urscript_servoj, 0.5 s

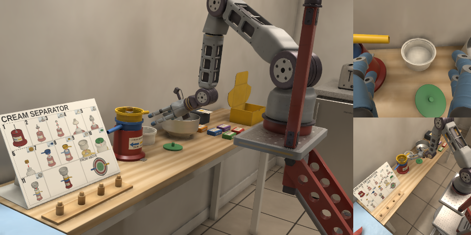R joints 23 57 121 -22 -57 91, 769 -175 151, 85 -3 -53, -3 -100 0, 126, tips 18 -74 146, 18 74 147, -18 74 147, -18 -74 147. Torso joints 582. Base. Camera -212 1382 624, 49 -84 -25, -85 -52 8
servoj([0.4021, 0.9987, 2.1157, -0.3759, -0.9887, 1.5860])
rq_move(0)
set_thumb([0.018, -0.074, 0.146])
set_index([0.018, 0.074, 0.147])
set_middle([-0.018, 0.074, 0.147])
set_ring([-0.018, -0.074, 0.147])
set_torso([0.582])
set_base([0.000, 0.000, 0.0000])

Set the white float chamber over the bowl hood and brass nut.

servoj([0.4122, 1.1546, 1.7955, -0.4859, -0.8505, 1.6758])
set_thumb([0.018, -0.073, 0.146])
set_index([0.018, 0.074, 0.146])
set_middle([-0.018, 0.075, 0.146])
set_ring([-0.018, -0.075, 0.146])
